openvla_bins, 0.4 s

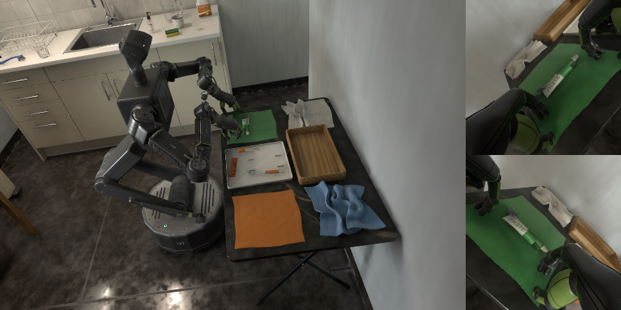R -2 -91 1618, 18 74 65, 96 -27 3, 26, tips 15 27 124, 24 67 125, 6 68 125, -10 40 66, -21 39 60. L -12 -220 1761, 18 73 66, -96 -1 27, 27, tips 15 -26 125, 24 -68 126, 7 -68 125, -10 -41 66, -22 -39 60. Base. Camera 1029, -15 -73 -66

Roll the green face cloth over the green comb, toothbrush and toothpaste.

129 132 131 128 128 128 70 128 128 128 128 128 128 128 128 128 128 128 128 128 128 128 129 132 132 128 128 128 72 128 128 128 128 128 128 128 128 128 128 128 128 128 128 128 128 128 128
